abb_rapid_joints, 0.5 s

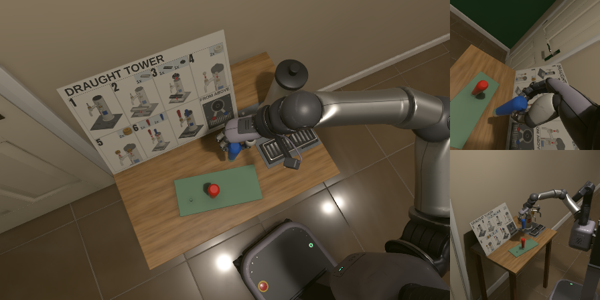R joints 125 25 79 87 -66 -59 11, 505 74 1037, 1 1 -100, 63 78 1, 26, tips 12 20 104, 20 59 105, 5 58 105, -9 36 47. Torso joints 647. Base. Camera 371 255 1668, 21 -24 -95, -60 -80 7
MoveAbsJ [125.1,24.8,78.9,87.1,-65.6,-59.2,11.1], vmax, fine, tool0;
g_MoveTo 25.7;
Set_thumb [12.3,20.5,104.1];
Set_index [19.8,59.1,105.4];
Set_middle [5.3,58.3,105.0];
Set_ring [-8.9,35.8,46.8];
Set_torso [646.7];
Set_base [0.0,0.0,0.0];

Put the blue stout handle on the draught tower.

MoveAbsJ [127.5,40.1,87.5,84.7,-51.9,-77.8,-15.8], vmax, fine, tool0;
g_MoveTo 10.8;
Set_thumb [13.3,30.0,101.9];
Set_index [19.0,53.0,104.2];
Set_middle [5.2,54.5,103.7];
Set_ring [-8.9,35.9,46.7];
Set_torso [647.5];
